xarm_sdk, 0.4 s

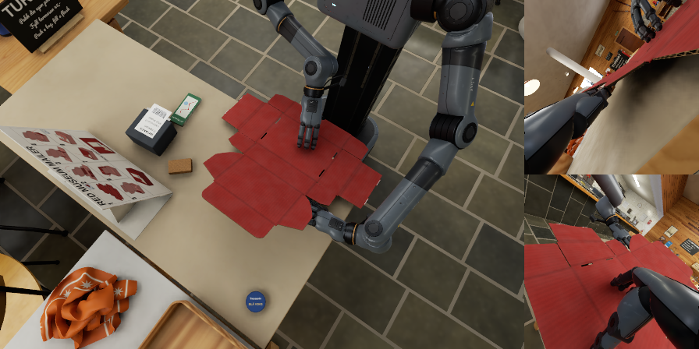R 331 26 814, 12 5 -99, 88 45 13, 96, tips 17 -13 122, 29 106 123, 6 109 123, -18 107 121. L 607 201 796, 38 -43 -82, -2 88 -47, 28, tips 58 -103 74, 33 -142 98, 6 -153 102, -22 -144 97. Base. Camera 837 245 1821, -26 -24 -93, -61 79 -4
right.set_servo_cartesian([331.0, 25.7, 813.8, 172.7, 0.3, 117.2])
right.set_gripper_position(850)
right.move_thumb(17.0, -12.6, 122.0)
right.move_index(29.1, 106.3, 123.4)
right.move_middle(5.6, 109.1, 122.7)
right.move_ring(-18.0, 106.9, 121.1)
left.set_servo_cartesian([607.2, 201.3, 795.6, -150.1, 19.1, -168.2])
left.set_gripper_position(245)
left.move_thumb(57.8, -103.0, 73.7)
left.move_index(33.2, -141.7, 97.6)
left.move_middle(5.6, -152.6, 101.8)
left.move_ring(-21.9, -144.0, 96.8)
base.move(0.0, 0.0, 0.0)

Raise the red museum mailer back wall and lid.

right.set_servo_cartesian([329.2, 25.5, 800.4, 174.5, -0.1, 117.7])
right.move_thumb(17.8, -12.4, 121.7)
right.move_index(29.1, 105.9, 123.5)
right.move_middle(5.6, 106.6, 125.7)
right.move_ring(-18.0, 106.8, 121.1)
left.set_servo_cartesian([600.0, 193.6, 831.8, -150.6, 34.2, -181.0])
left.set_gripper_position(249)
left.move_thumb(58.2, -103.1, 73.3)
left.move_index(33.1, -143.3, 95.9)
left.move_middle(5.6, -152.7, 101.6)
left.move_ring(-22.1, -144.7, 97.1)
base.move(0.1, 0.0, 0.0)
